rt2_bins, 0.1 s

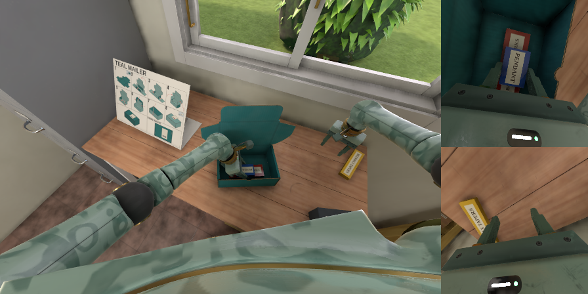R 416 -559 67, 0 0 -100, 82 57 0, 66. L 396 -160 39, -8 -49 -87, -99 15 0, 51. Base. Head -10 56. Camera 108 -13 672, 55 -10 -83, -17 -98 0

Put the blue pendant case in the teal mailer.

0 128 128 128 128 128 128 101 128 128 127 129 128 128 97 128 128 128 128 128
